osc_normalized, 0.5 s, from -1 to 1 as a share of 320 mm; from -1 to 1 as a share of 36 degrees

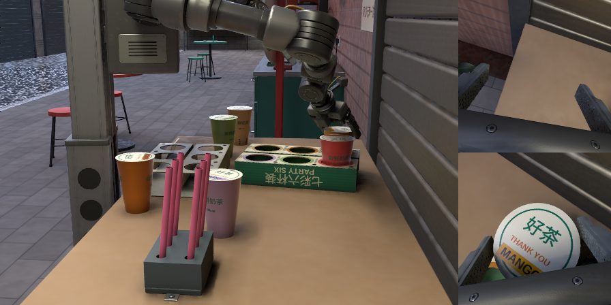R 604 6 132, 52 45 -73, 66 -76 0, 104. L 536 448 306, 61 -5 -79, -9 -100 0, 110. Base. Camera 144 -1583 469, 8 97 -24, 100 -8 0

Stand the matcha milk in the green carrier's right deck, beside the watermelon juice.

[-0.003, -0.023, 0.113, 0.001, 0.004, -0.021, -0.89, -0.060, -0.070, -0.083, -0.018, -0.027, -0.333, -1.00, 0.000, 0.000, 0.000]
